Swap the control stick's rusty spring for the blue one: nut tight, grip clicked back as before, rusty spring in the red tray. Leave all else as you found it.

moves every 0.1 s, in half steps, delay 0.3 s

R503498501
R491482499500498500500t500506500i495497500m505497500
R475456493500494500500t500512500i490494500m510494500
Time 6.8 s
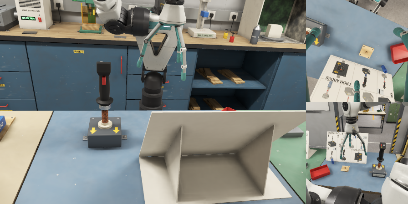C529 R518570441500600500600500500175t500404700i583548700m417548700e439481479

R451432486500488500500t500512500i490494500m510494500
R428418478498482501500t500511500i491495500m509495500
R408420472498478501500t500511500i490495500m510495500
R395430466500476500500t500511500i490495500m510495500e421532507
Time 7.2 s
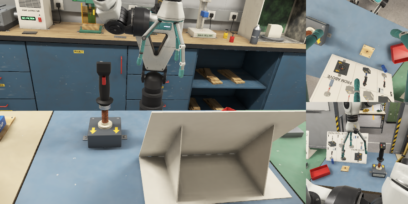C529 R516566440500600500600500502161t500413700i575543700m425543700e437481480

R387448463501474502500t500511500i491495500m509495500e418542502
R380466462501474502500t500511500i491494500m509494500e422544505
R377478461499472503500t500511500i491494500m509494500
R378484463499472503500t500511500i490494500m510494500
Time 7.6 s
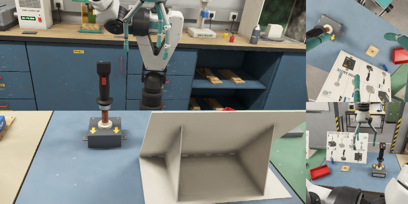C529 R500553435501600500599499515133t500427700i563537700m437537700e426482484

R377486461499472503500t500511500i490495500m510494500
R376490459501474502500t500511500i490494500m510494500
R376490459501474502500t500511500i490494500m510494500
R377488461499474503500t500511500i490494500m510494500e455530517
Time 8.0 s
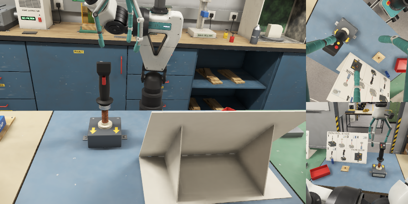C529 R478549428501600500595499531105t500442700i552530700m448530700e413490486

R385488464499474503500t500506499i493496499m507496499e463524516
R400490468499478503500t500522496i473484494m527484494e471520512
R430492478499484503500t500502500i498499500m502499500
R463496490t500512498i485491497m515491497
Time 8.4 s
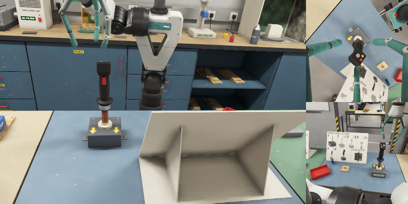C529 R456548420501600500589499545077t500456700i539523700m461522700e403496488

Rt500490502i512507503m488507503
Rm492505501
R503496503500500500500
hold
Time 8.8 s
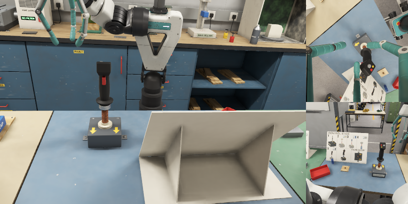C529 R444547416500600500585500553047t500468698i525514697m475514697e399498490

Ri501501500
B498505505
R503498503 B492515518
B485527531
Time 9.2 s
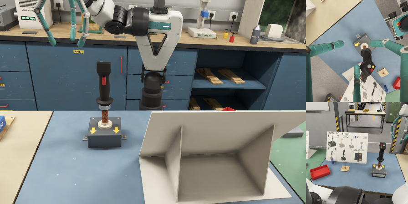C529 R444547416500600500585500553069t500459699i535520700m464520699e399498490

B483532536
B487526529
hold
hold
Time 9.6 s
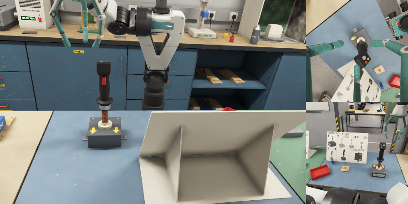C529 R458547417501600500581499558069t500459699i536520700m464521699e408498488

hold
hold
hold
hold
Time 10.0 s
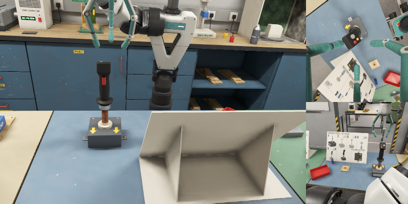C529 R472546417499600500579501562069t500459700i536521700m464521699e419498486

hold
hold
hold
hold
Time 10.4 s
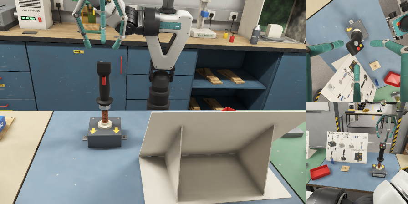C529 R468547417500600500579500561069t500459700i536521700m464521699e417499486

hold
R495520504
R493544504500498500500
R492572502
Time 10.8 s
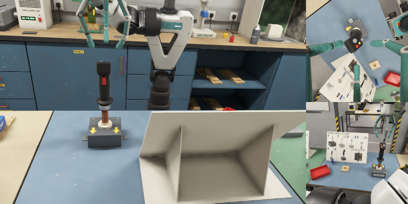C529 R470547417500600500579500562069t500459700i536521700m464521699e418498486

R496586501
R499594503
R501594504t500503500i497498500m502499500
R501584504t500505500i496497500m504498500e480530498
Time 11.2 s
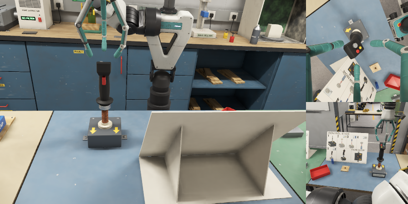C529 R468553417500600500578500562069t500459699i536521700m464521699e415501486

R503572503t500505500i496497500
R503558503t500505500i495498500m504498500
R503546503t500501500i499500500m500500501
R501530504t500509498i489494497m511494498
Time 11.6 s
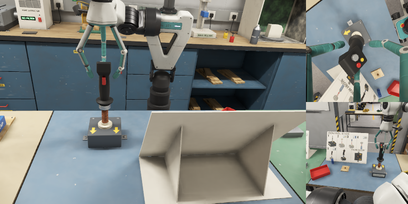C529 R468569417500600500578500562065t500462700i533519700m466520699e411508485

Rt500501500i499499500m502499500
Rt500506499i493496499m507496499
Rt500500501i501500501m500500501
Rt500507501i494497501m506496501
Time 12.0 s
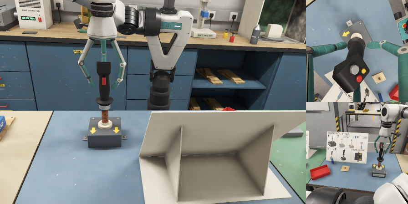C529 R468579417500600500578500562055t500467699i529517699m470518699e410510485

Rt500510501i491495501m509495501
Rt500507500i495497500m505497500
Rt500508496i488493495m513492495
Rt500520491i474485487m530482486
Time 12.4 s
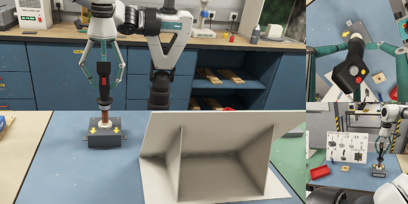C529 R468579417500600500578500562040t500474700i523513700m476514700e409511485

Rt500529488i465480482m540476480
hold
Ri467482484
Rm539475480
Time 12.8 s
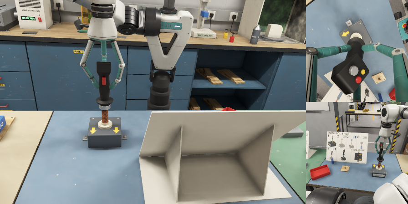C529 R468579417500600500578500562029t500480697i516509697m479513699e409511485

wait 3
R503494501
R505492503
R505490503i466483484m538474480
Rt500529489i464482482m541472478
Rt500533486i459479478m545469474
Rt500538483i454476474m550467469
Rt500540481i452475471m552465466
Rt500539482i452476472
R505486503
R505478503
R505470503
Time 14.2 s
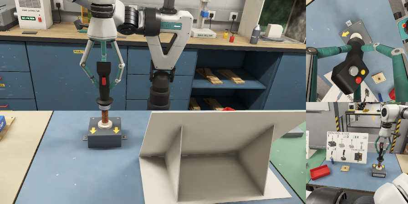C529 R468579418500600501578500562028t500480697i515508697m480513699e409511485

R503466503t500535485i456478475m550466469
R503476501t500536485i455477475m551465468
R503484501t500538483i453476472m553464465
hold
hold
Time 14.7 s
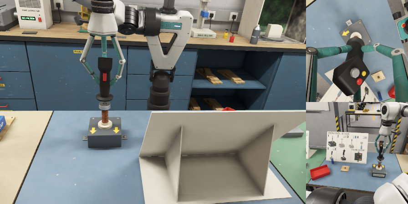C529 R468576418500600500578500562028t500481697i515509697m479513699e410509485

hold
R503474503t500535485i457478476m549466469
R505452503t500528489i464482482m542470476
R523438506t500524492i469485486m537473480
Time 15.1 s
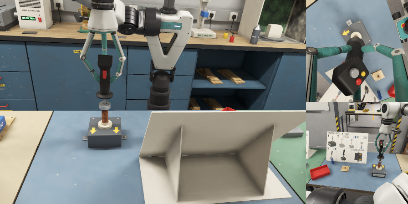C529 R468574418500600500578500562028t500481697i514509697m479513699e410509485

R545446509t500517495i478490491m529478486
R578464514t499512497i485493495m524482490e541470483
R603480516t499514497i485492495m526483489
R619498520t499516496i483491494m529483488
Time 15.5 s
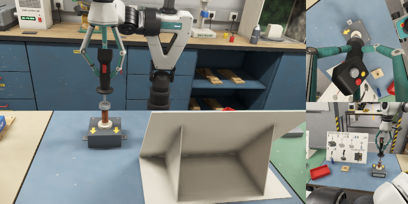C529 R469568418500600500578500562028t500480697i514510697m477511699e412507485

R622514523t499517494i483491493m530482487
R611542520t499517495i484491494m529483488
R593568517t499516495m527483488
R562594512e522522468
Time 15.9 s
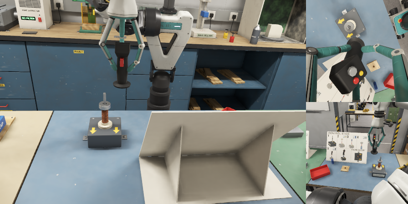C529 R484564420500600500578500562030t500478698i514510697m477510699e420501481

R536610508t499515495i485492494m527483488
R514620504
R504624505t499515496m526484489
R501620502
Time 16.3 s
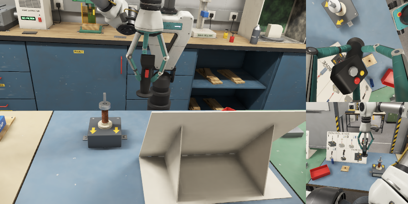C529 R501575422499600500578500562029t500479698i514510697m477511699e429502474

R501614504t499515496i486492495m527484489e495546476
R501594504e498534482
R503572503e500528485
R501540504t499515495m527483488
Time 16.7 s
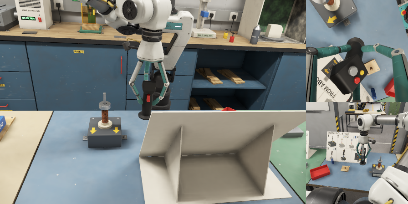C529 R503596423500600500578500562030t500478698i514509697m477511699e428509469

hold
hold
hold
hold
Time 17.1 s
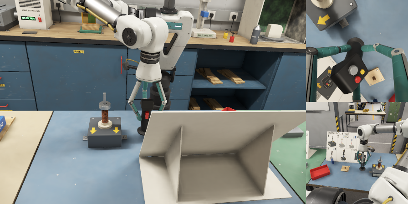C529 R503611423500600500578500562030t500478698i515509698m478512699e429514467

hold
hold
R503498501t499515496i486494495
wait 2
R503512503t499513497i488496496m522484491
R501524504t499511497i490497497m520485492
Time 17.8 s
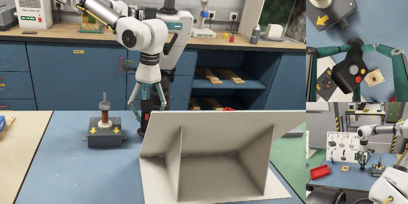C529 R503611423500600500578500562030t500478698i516508698m479512698e429514466

R501530504t499511497i491498497m519486492
R501524504t499508498i493498498m514489495
Rt500503499i498499499m505496498
R503504503t500499500i501500500m499500500
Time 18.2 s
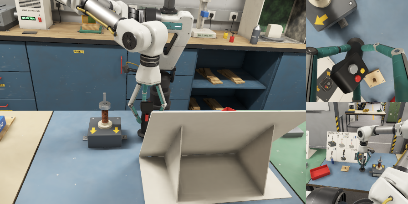C529 R503613423500600500578500562030t500478698i516508698m479512698e429515466

Rt500499500m499501500
Rt500498500i501501500m499501500
Rt500498500i502501500m499501500
Rt500494500i507504500m496502500
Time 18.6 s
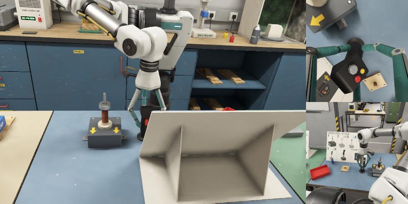C529 R503617423500600500578500562032t500477698i517509698m478512699e429517465

Rt500492501i510507501m493504500
Rt500493501i509506501m495503500
Rt500496501i506504501
Rm500500501
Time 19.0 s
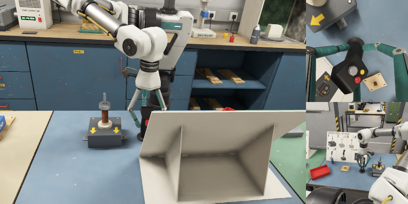C529 R503617423500600500578500562039t500474698i520510698m475514699e429517465

Rt500499500
hold
hold
R501468502t500494500i505503500m495503500
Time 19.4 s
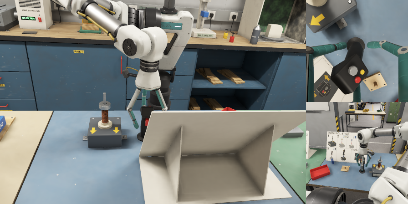C529 R503617423500600500578500562054t500467699i529516699m470517699e429517465

R501434502t500493500i507504500m494504500
R501396502t500494500
R501376504e496454526
R503364503500508500500e501448529
R499364503500518500500t500503500i498499500m503498500
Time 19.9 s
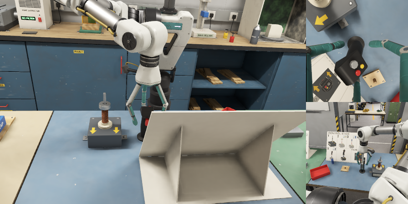C529 R503611423500600500578500562066t500460699i534520699m466520700e429515466

R472382498501542502500t500505500i496498500m504497500
R438408490501564502500m504497500
R403444484501582502500t500505500i496498500m504498500e443502541
R381470480500590500500t500501500i499500500m501500500e429522541
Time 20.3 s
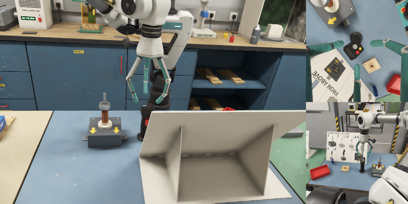C529 R502588423501600500582500557067t500461699i535520699m466520700e428506471

R372490479500592500500t500505499i494496499m507496498e423542536
R376502480500590500500t500501500i498499500m501499500e430546532
R405522485501584502500t500504499i495497499m505497499
R438542490501574502500t500499501i501501501m498501501
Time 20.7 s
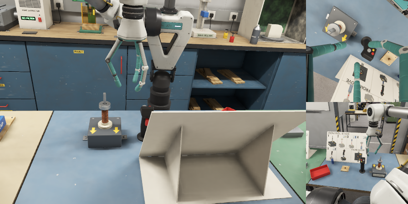C529 R486579420500600500599500513058t500465699i531518699m470518700e420505478

R470560497501564502500
R490570501501556502500
R501570502499548503500
R503562503498542501500t500503500i497498500m503499500
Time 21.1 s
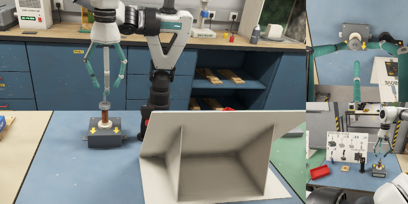C529 R469583417500600500594500465051t500468699i528516699m473515699e410511483

R503540503500526500500t500509500i493496500m508496500
R501518504500514500500t500513500i489494500m511494500
Rt500502500i499499500m501499500
Rt500504498i494496498m506496498
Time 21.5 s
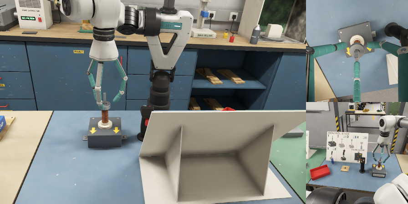C529 R469595417500600500580500440050t500468700i528516700m473516700e409515482

Rt500508497i489494496m512493496
Rt500511497i486492496m514491496
Rt500507499i491495498m511493497
Rt500508498i489494497m513492496
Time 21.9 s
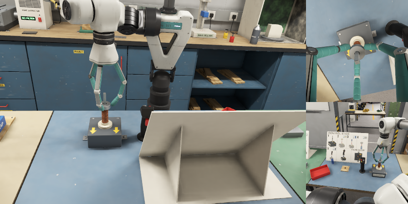C529 R469597417500600500578501437038t500475699i522513699m478513700e409515482

Rt500510497i487493496m515491495
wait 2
R503496501500450500500t500514496i481489493m521487492
R503496501500400500500t500515496i480488493m522486492
R503496501500362500500m523487492
R503496501500352500500
R503496501500350500500
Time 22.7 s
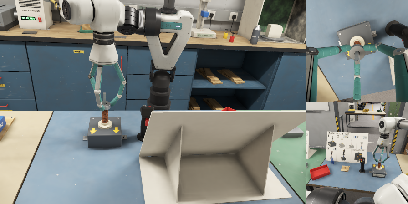C529 R469597417500600500578501438032t500478698i519511699m479512699e409516482

R503496503500348500500
R503496503500348500500
R503496503500348500500t500516495
R503496503500348500500
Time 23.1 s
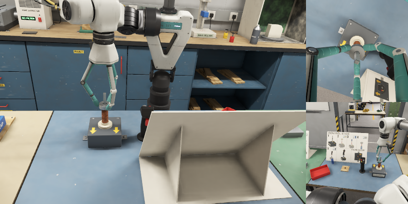C529 R469597417500600500598500521032t500478699i519511699m480512699e407520481

R503496503500348500500t500519494i477487491m525486490e494516500
R503496503500350500500t500521493i474486490m528484489
R503496503500350500500t500524492i471484488m531482487
R504496505500350500500e494516500
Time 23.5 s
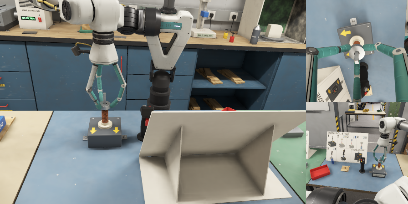C529 R469597417500600500544500590032t500478699i519511699m480512699e406524480

R504496505500348500500
R504496505500348500500t500523492e497510499
R504496505500348500500
R502496506500348500500
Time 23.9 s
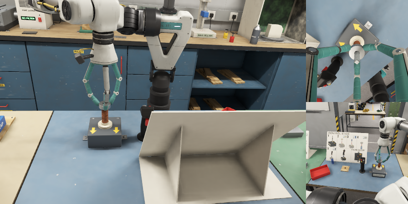C529 R469597416500600500458500591031t500478698i519511699m480512699e406526480

R502496506500348500500e497512499
R502496506500348500500e496508501
R501496504500350500500e497500503
R501496504500350500500
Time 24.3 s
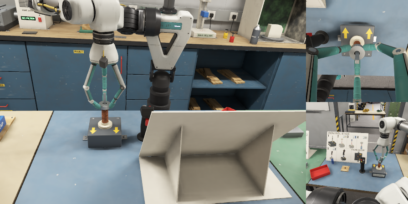C529 R469597416500600500403500523031t500479698i519511699m481512699e406528479

R501496504500350500500
R501496504500348500500e497512499
R501496504500348500500t500517495i478487492m523485491
R501496504500348500500t500506499i492496498m508495498
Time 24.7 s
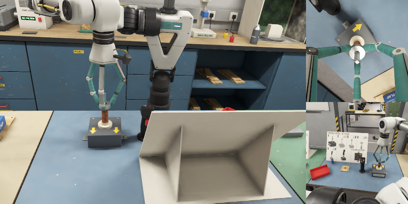C529 R469596417500600500421500439031t500479698i519511699m481512699e406528479

R501496502500364500500t500499500i501500500m500501500e499508498
R501498502500448500500t500499500i501500500m499501500
R501498502500544500500t500498500i502500500m499501500
R503498503501616502500t500498500i501501500m499501500
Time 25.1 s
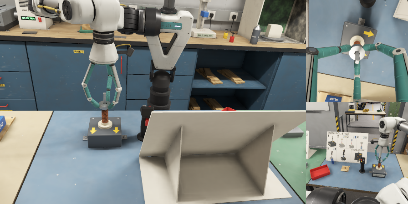C529 R469596417500600500488500401031t500479698i519511699m480512699e405530479

R503498503501642502500t500497500i502502500m497501500e501492502
R503498503500650500500
R501496502500650500500i502501500
R501496502500652500500t500499500i502501500e497494505
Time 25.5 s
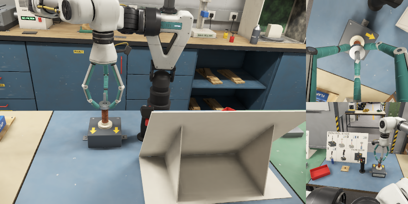C529 R469596417500600500509500400037t500476699i522512699m478514699e405530479

R501498502500652500500t500498501m499500500
R503498501498652501500e498488507
R503496503498650501500
R503496503500650500500t500499500
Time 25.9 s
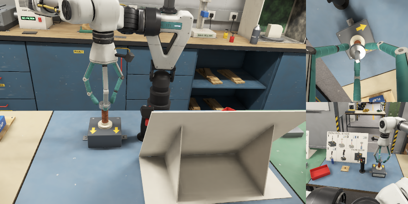C529 R469596417500600501421501438042t500473699i524514699m476515700e406529479

R503498503500650500500e501488504
R503498501500652500500
R501496502500652500500
R501496504500652500500
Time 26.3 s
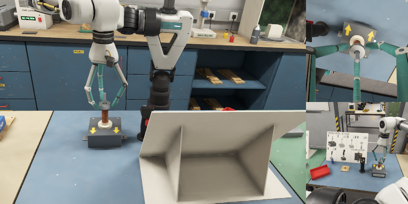C529 R469596417500600500403500523045t500471700i525514699m475514700e406527480

R501498502500650500500e501488504
R503498503500650500500
R503496503500650500500
R503496503500652500500e501490504
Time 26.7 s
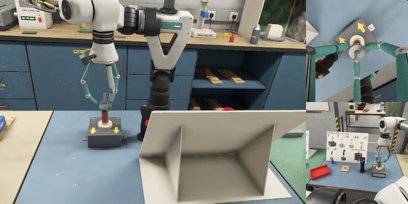C529 R469596417501600500457500591045t500470700i525514699m475514700e406525480

R501498502501652502500
R503498501501652502500e505484503
R503496501500650500500
R503498501500650500500
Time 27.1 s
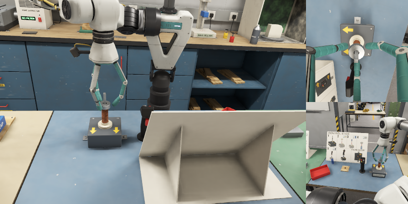C529 R469596417500600500544500590045t500470700i525514699m475514700e406522481

R501498502500650500500t500503500i498499500m503499500e504482505
R503498503500652500500t500508500i496498500m504497500
R503496503500644500500t500505500m504497500
R503496503500602500500t500505500i496498500m504497500
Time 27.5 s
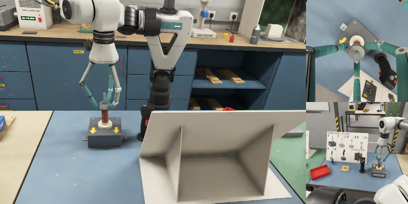C529 R469596417500600500595500532045t500470700i525514699m475514700e407519481

Rt500501500i496498500m501500500
hold
Rt500506499i495497499m507496498
Rt500515495i484491494m518489493
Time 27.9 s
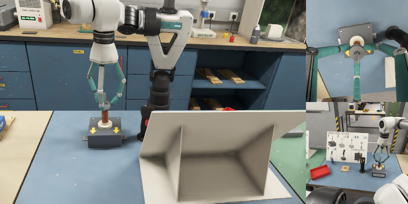C529 R469596417500600500582500443036t500476700i521512699m478513700e409516482

R501498502500492500500t500518494i479489492m523486491
R501498502500452500500t500516495i481490493m520487493
R503496501500404500500t500513496i483491494m518489494
R503496501500368500500i484491494e493518498
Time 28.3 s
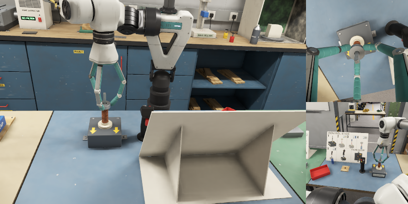C529 R469596417500600500578500438032t500478699i519511699m480512699e409516482

R503496501500352500500t500512497i485491495m518490495
R503496503498348501500m517491495
R503496503498348501500t500512497i486492495e493518498
R503496503500350500500t500514496i483491494m518490494
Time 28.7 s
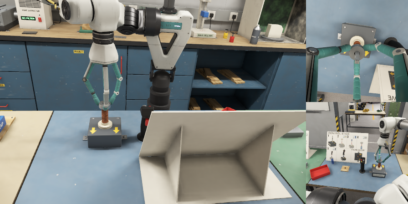C529 R469596417500600501599500488032t500478699i519511699m479512699e408518481

R503496503500350500500t500516495i482490493m521489493
R503496503500348500500i481489493m522489492e495516497
R503496503500348500500t500517495i480489493
R504496505500348500500
